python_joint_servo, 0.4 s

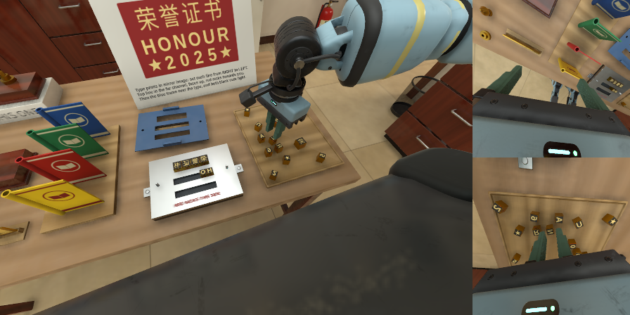R joints 133 50 -106 118 -87 81 -39, 459 -224 59, 1 0 -100, 97 25 1, 20. L joints 151 65 -97 109 -72 105 -123, 450 349 234, 0 0 -100, 20 -98 0, 110. Torso joints 342. Base. Head -20 58. Camera 200 -24 427, 50 -18 -85, -35 -94 0
right.servo_j([2.330, 0.876, -1.842, 2.054, -1.511, 1.411, -0.673])
right.gripper.move(0.020)
left.servo_j([2.641, 1.130, -1.691, 1.900, -1.248, 1.829, -2.142])
left.gripper.move(0.110)
torso.move(0.342)
base.move(0.000, 0.000, 0.000)
head.move(-0.354, 1.015)

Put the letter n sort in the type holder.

right.servo_j([2.318, 0.878, -1.848, 2.052, -1.526, 1.404, -0.672])
left.servo_j([2.642, 1.130, -1.691, 1.899, -1.247, 1.830, -2.142])
head.move(-0.352, 1.014)
